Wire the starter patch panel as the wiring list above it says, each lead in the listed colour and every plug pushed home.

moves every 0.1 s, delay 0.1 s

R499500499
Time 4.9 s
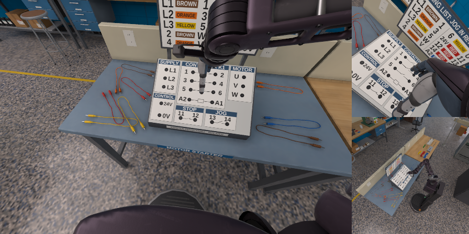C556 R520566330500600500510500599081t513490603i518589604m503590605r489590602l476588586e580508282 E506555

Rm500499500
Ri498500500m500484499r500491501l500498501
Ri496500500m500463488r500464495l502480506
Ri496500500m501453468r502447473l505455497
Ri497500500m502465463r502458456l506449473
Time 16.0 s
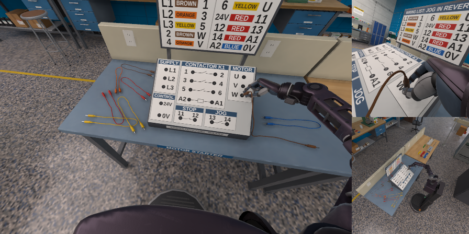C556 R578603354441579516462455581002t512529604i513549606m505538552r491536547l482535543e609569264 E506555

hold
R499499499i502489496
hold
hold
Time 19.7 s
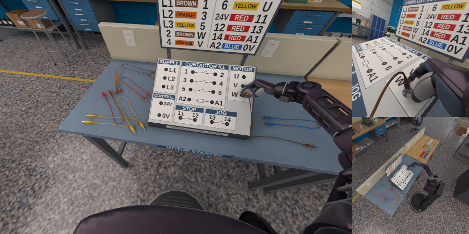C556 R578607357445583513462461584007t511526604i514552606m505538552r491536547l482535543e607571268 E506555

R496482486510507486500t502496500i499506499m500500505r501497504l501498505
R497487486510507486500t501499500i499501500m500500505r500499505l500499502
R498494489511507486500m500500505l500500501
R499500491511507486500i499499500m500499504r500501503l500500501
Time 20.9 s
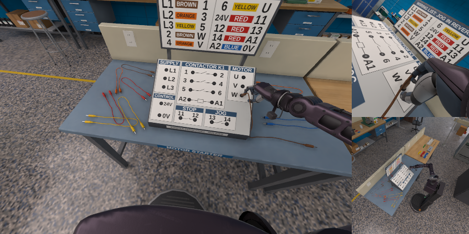C555 R580605351482587545461452578016t512520604i513560605m505537562r492534555l482533549e616559253 E506555

R500516507
Ri500496500l500499501
R500508502
R500504500
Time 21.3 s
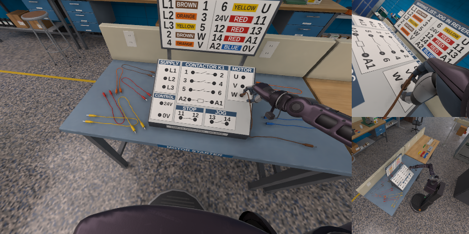C555 R580606353482587546462450578016t512520604i512560605m505537562r492534555l482533550e616561255 E506555

R499501500
R498498501i501496500
R495495505i501495500
R493493509
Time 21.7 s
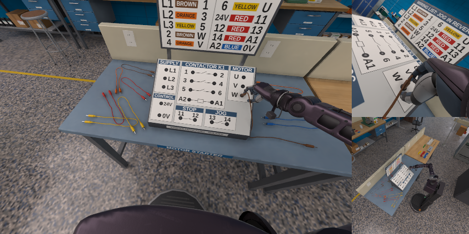C556 R580605352483588545461452579015t512520604i513558605m505537562r492534555l482532550e615560253 E506555

R494494507
Ri499502500
hold
hold
Ri500501500
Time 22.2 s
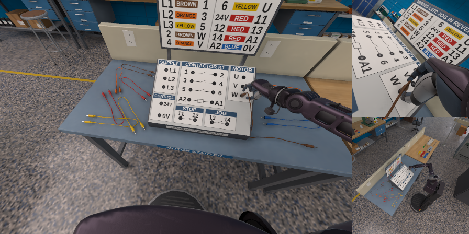C556 R578604354483588544461453579015t512520604i513557605m505537562r492534555l482532550e615559256 E506555

R499498498i500501500
R501489492500501499500
R505478483499502497500
R516475475497506493500
R528479471496510490500
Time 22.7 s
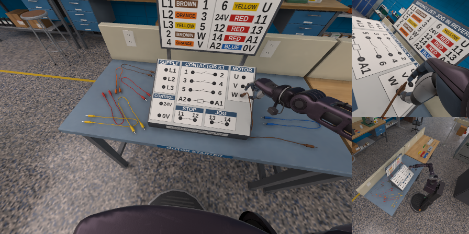C556 R580600351485589544461454580015t512520604i513558605m505537562r492534555l482532550e616557252 E506555

R537487471495513488500
R541495474494513487500
R543501476493513487500
R544506478493513487500
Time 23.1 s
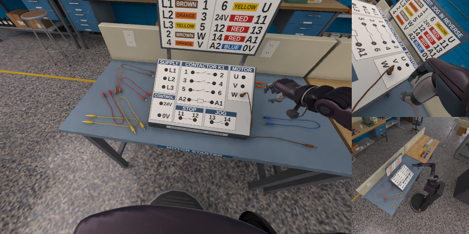C555 R594594340506592539469465588015t512520604i513558605m505537562r492534555l482532550e619554240 E506555

R544511478493513487500
R543515479494513487500
R542518479494513487500
R540521480494512487500
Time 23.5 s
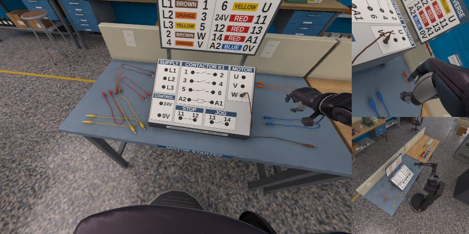C555 R614598331528592527480478595015t512520604i513558605m505537562r492534555l482532550e619553232 E506555

R539525481493513487500
R538528482493513487500
R536530483494513487500
R536531483494512486500
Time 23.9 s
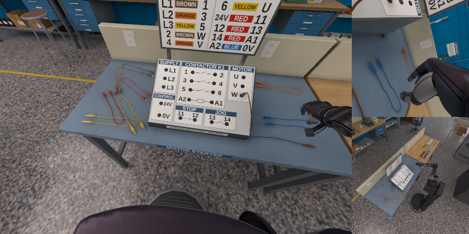C555 R631608323548587513495488599015t512520604i513558605m505537562r492534555l482532550e619553230 E506555

R535533484494513486500
R533536484494513487500
R529537487494512488500e499511522
R526537488494511488500
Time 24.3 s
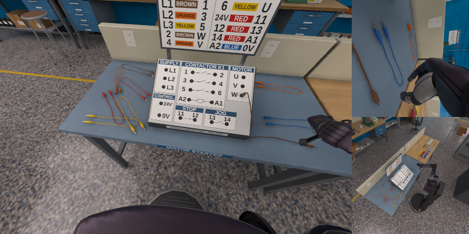C555 R646621315564577496511496599015t512520604i513558605m505537562r492534555l482532550e619557234 E506555

R519532492496509490500
R510529494497506494500
R503516498498503497500
R500506499
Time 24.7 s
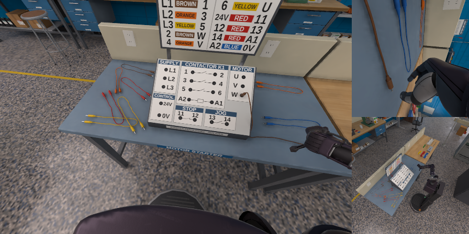C556 R655635311572567483523500597015t512520604i513558605m505537562r492534555l482532550e617562243 E506555

hold
hold
R499499500
R500503500502501500500t500501500i500499500
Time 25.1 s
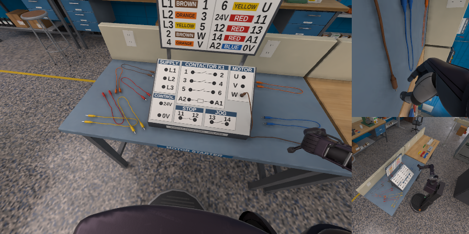C555 R656636311573566481524500597015t512520604i513558605m505537562r492534555l482532550e617563245 E506555

R501509499505501501500
R500514498505501501500t500503500i500496499
R500514498504500501500t500501500i500499500
R499512500
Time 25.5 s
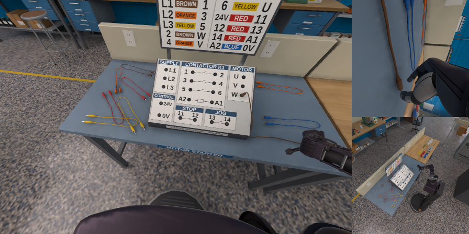C555 R656641311572568484526496597013t513521604i513556605m505537562r492534555l482532550e617564245 E506555

R499511500
R499508500
hold
hold
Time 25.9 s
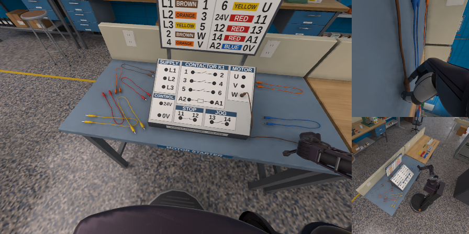C555 R656644311572568485525494597013t510522604i513557606m505537562r492534555l482532550e616567247 E506555

R499501500t503500501
Rt502504501i500494500
hold
Rt503506500i501494500
Rt503507500i501493500
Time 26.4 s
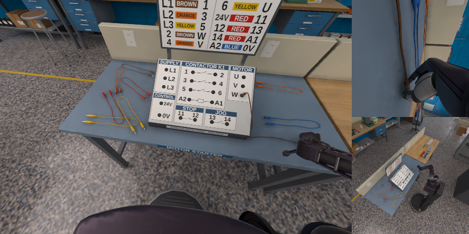C555 R656644311572568485525494597009t510524605i513553606m505537562r492534555l482532550e616567247 E506555

Rt503507500i501493500
Rt502506500i501491499
Rt502503499
Rt503508497i502489496m500500499r500500499l500500499
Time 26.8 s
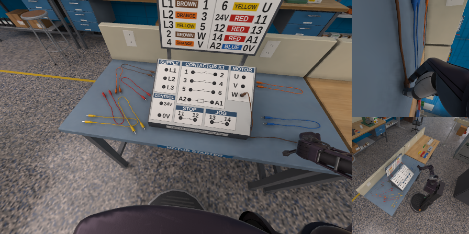C555 R656644311572568485525494597003t510528605i513551607m505537562r492534555l482532550e616567247 E506555

Rt503513495i503484494m500500497r500500497l501500498
Rt503516495i503482493
Rt503514495m500500497l501501498
Rm500500497r500500498l501500498
Rr500500498
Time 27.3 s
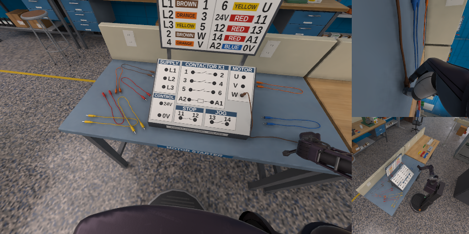C555 R656644311572568485525494597001t511530604i513550606m505537559r492534553l483533548e616567247 E506555

Rm500500497r500500498l500500498
hold
R498499499t503516494i504480492m500500498r500500498l500500498
R494488502500500502500t503520492i505476489m500500498r500500498l500501498
R489473506500499505500m500500498
R482460510500497509500t502515495i503482493m500500498r500501498
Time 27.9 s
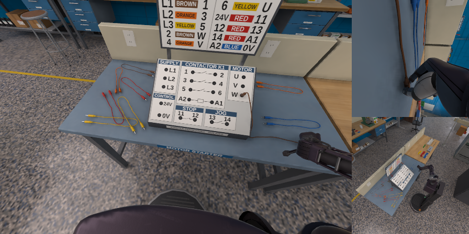C556 R655643311571569485525494597001t511530604i513549606m505537555r492534549l482533544e616566246 E506555

R474454513501495512500t502513496i503485494m500501498l500501499
R470454516501494514500t502511496i502487495
R469456518501495515500t503514495i503485494r500501499
R468457519501495515500t503517494i503483493
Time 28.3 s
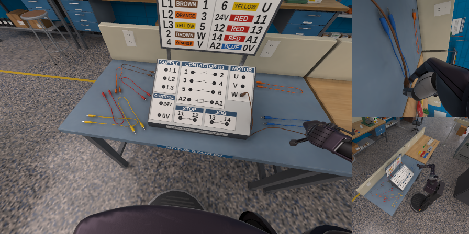C555 R646627316561579490520497598002t511529605i513549606m505538553r492535548l482534543e618558239 E506555

R467458520502494515500t503519493i503482492
R466459519502494515500t503521492i502480491r499501500
R466460519501495515500t505522491i501478490
R465461520501495515500t506515495i498484494
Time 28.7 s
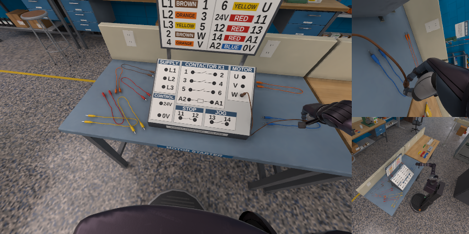C555 R632610324543590496513499599000t509530604i518547606m505538552r492536547l482535543e619554238 E506555

R465463521501495514500t509513496i500486494l500501500
R463465522501494515500t508510497i501489496
R462467522502494515500
R460469523504494515500t502511496
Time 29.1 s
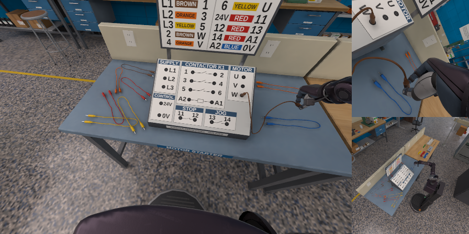C555 R618595332524597499505500600002t512529605i514549606m506538552r491536547l482535543e618552244 E506555

R459472523506494515500
R458476524508493515500
R458480524509492515500
R457484524510492515500t501513496i502488495
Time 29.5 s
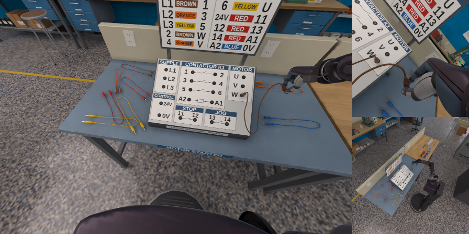C556 R600583342503600507497493600003t513528604i513549606m506538552r491536547l482536543e616551251 E506555

R456488524511492516500t501512497i502489496
R455493525511493516500
R455498526510493515500t501514496i502487496
R454502526510492515500t501516494i502485494e492498521
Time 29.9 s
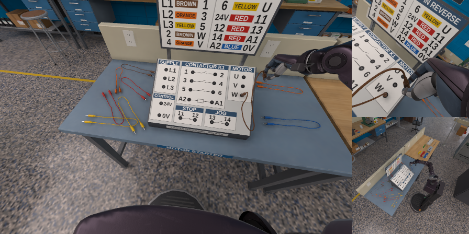C556 R582578352480596520489477597003t512528605i513549606m506538552r491536547l482536543e614553258 E506555

R455505526510492515500t502518494i503482493e491499520
R456507527511493515500t502515495i503484494
R457512528511493515500t502517494i503482493
R461516529510493515500t503520493i504480492
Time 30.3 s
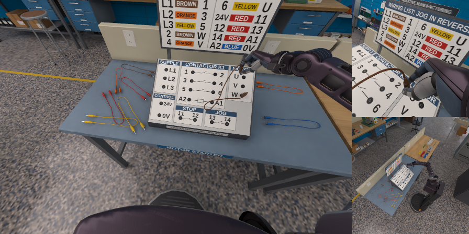C556 R563580364458586529485462591002t512529605i513549606m506538552r491536547l482536543e610554268 E506555

R466520529509493514500t503522491i504478490
R477522525507495511500
R487522519506497507500
R494514509i504478490
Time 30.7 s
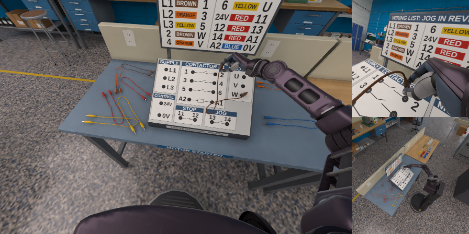C556 R549587375439572533486449585001t510529605i514548606m506538552r491536547l482536543e600569278 E506555

R497505502
Rt506519493i503481492
R499498499500500500500t506512496i502487495
Rt506510497i502489496
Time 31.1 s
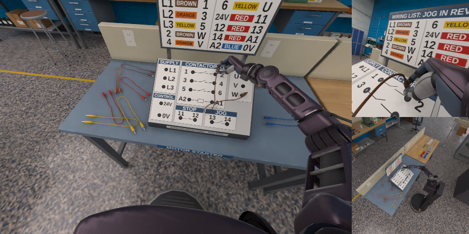C556 R548591378437569535486446583001t509529604i513548606m506538552r491536547l482536543e597574280 E506555

Rt505512496
hold
hold
hold
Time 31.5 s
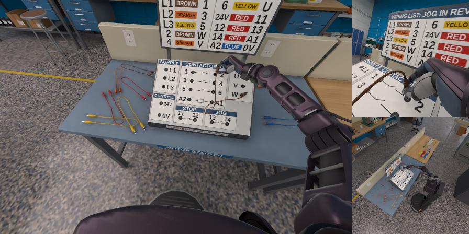C556 R548590378437569535486446583002t512528605i513549606m506538552r491536547l482536543e597574280 E506555

hold
hold
hold
hold
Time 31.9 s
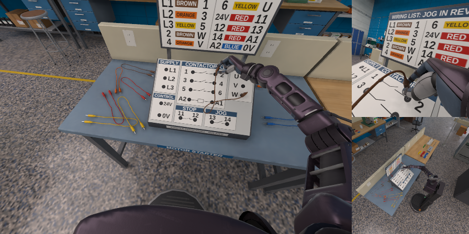C556 R548590378437569535486446583002t512529605i513549606m506538552r491536547l482536543e597574280 E506555

hold
hold
hold
hold
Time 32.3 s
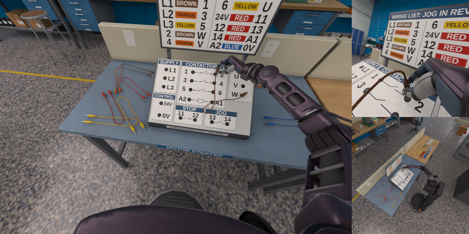C556 R548590378437569535486446583002t512529605i513549606m506538552r491536547l482536543e597574280 E506555

R499501499495500501500
R499502500491500501500
R499502501492500501500
R499502501t502512496
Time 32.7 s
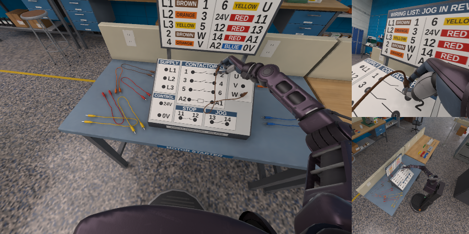C556 R548591378436571530487451586002t512529605i513549606m506538552r491536547l482536543e597573281 E506555

R499503501
R499504501
R499505502
R499505502
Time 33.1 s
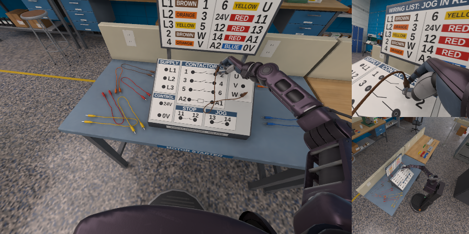C556 R548592379436571528487454588002t511528605i514549606m506538552r491536547l482536543e596573282 E506555

hold
hold
hold
hold
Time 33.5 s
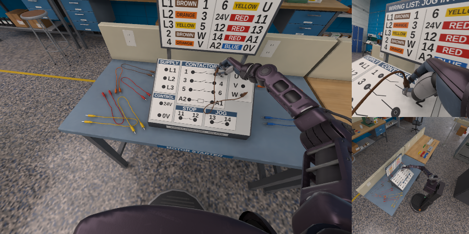C556 R548594380436571528487454588002t511528605i514549606m506538552r491536547l482536543e595574283 E506555

hold
R500499499
hold
hold
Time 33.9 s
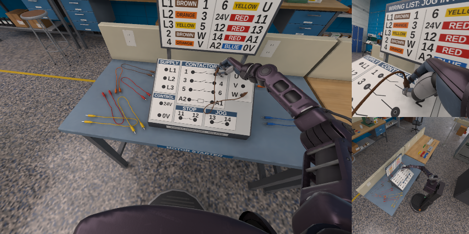C556 R549594380436571528487454588002t511528605i514549606m506538552r491536547l482536543e595574283 E506555

hold
hold
R498501500
R498502501
R498504501
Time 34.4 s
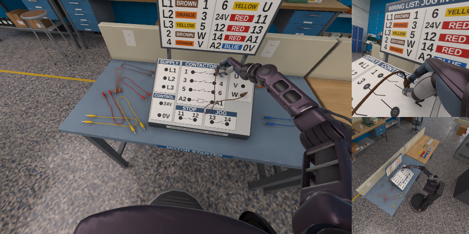C556 R549594380436571528487454588002t511528605i514549606m506538552r491536547l482536543e594574283 E506555

R498504501
R498505502t502514495i502487495
R499504502t502516494i502485494
R499503501t503518493i503483493
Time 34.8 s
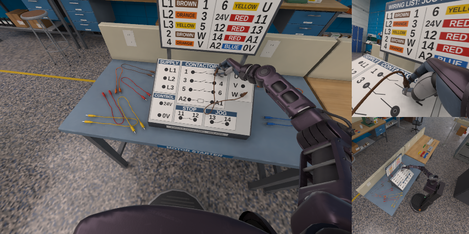C556 R548596381436571528487454588002t512529604i514548606m506538552r491536547l482536543e593575284 E506555

Rt503520492i504481492
Rt503522492i503479491
Rt503522491i502478490
hold
